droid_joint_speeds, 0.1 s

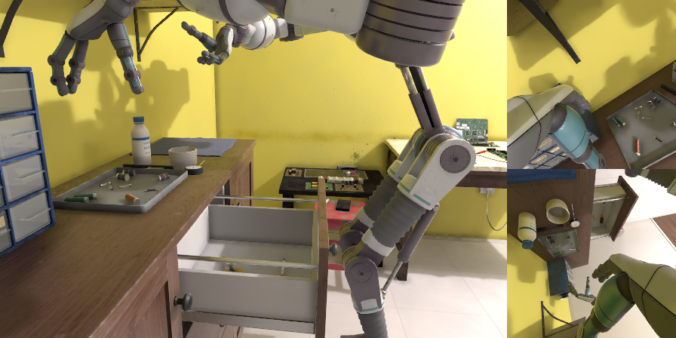R joints 110 56 -96 127 -43 14 -10, 602 54 596, 53 82 21, -52 52 -68, 119, tips 21 -14 152, 30 130 154, 6 130 154. L joints 33 74 2 112 66 -72 21, 642 531 489, 0 0 -100, -100 0 0, 119, tips 21 14 152, 30 -130 154, 6 -130 154. Torso joints 481. Camera 233 1221 520, 16 -95 -26, -99 -16 -1

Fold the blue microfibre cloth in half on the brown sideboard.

[-0.11, 0.14, -0.01, -0.07, 0.89, -0.83, 0.97, 0.00, 0.000, 0.000, 0.000, 0.000, 0.000, 0.000, 0.000, 0.000, 0.000, 0.01, 0.00, -0.01, 0.00, 0.00, 0.00, 0.00, 0.00, 0.000, 0.000, 0.000, 0.000, 0.000, 0.000, 0.000, 0.000, 0.000, 0.000]
